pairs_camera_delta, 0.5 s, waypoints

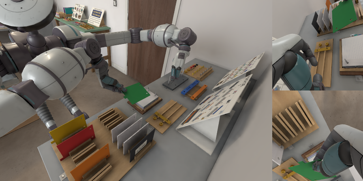R -69 -2 673, 85 49 19, -40 38 83, 0, tips 21 50 153, 25 66 155, 9 56 79. L 229 -75 802, -6 78 62, 30 -58 76, 12, tips 24 -35 133, 26 -81 135, 8 -54 93. Base. Camera 584, 6 -78 -62

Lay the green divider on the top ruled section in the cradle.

R: position x=+48 y=-8 z=+102 rotation rx=-13.6 ry=+5.6 rz=-11.1 thumb thumb_x=+2 thumb_y=+18 thumb_z=-7 index index_x=+3 index_y=-18 index_z=-7 middle middle_x=+0 middle_y=+0 middle_z=+0 | L: position x=+0 y=+0 z=+0 grip=-1 thumb thumb_x=+0 thumb_y=+0 thumb_z=+0 index index_x=+0 index_y=+0 index_z=+0 middle middle_x=+0 middle_y=-1 middle_z=-1 | base forward=+0 left=+0 turn_left=+0.0
